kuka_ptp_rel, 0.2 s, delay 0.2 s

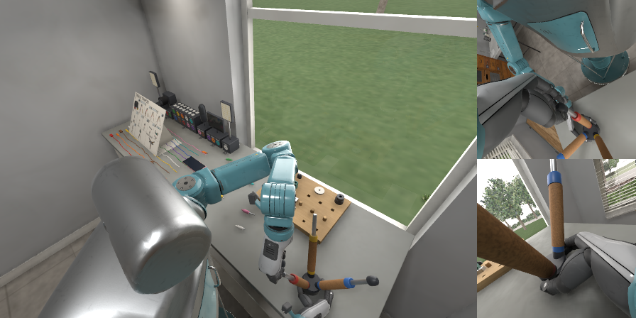R joints 57 15 -96 87 144 26 -11, 458 156 17, -3 93 -36, 100 3 0, 60, tips 15 9 124, 24 85 126, 7 84 125. L joints 100 35 -63 131 104 -93 -20, 332 103 275, 33 26 -91, 36 85 38, 15, tips 15 -30 124, 24 -60 126, 6 -60 125. Torso joints 274. Base. Camera 286 -167 863, -11 75 -65, 99 9 -6

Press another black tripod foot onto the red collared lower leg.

R: PTP_REL {A1 -0.02, A2 0.05, A3 0.02, A4 0.06, A5 -0.03, A6 0.00, A7 0.01}
R: GRIP(45.0)
L: PTP_REL {A1 -0.91, A2 -0.02, A3 -0.58, A4 0.13, A5 -1.26, A6 0.49, A7 -1.01}
L: GRIP(0.8)
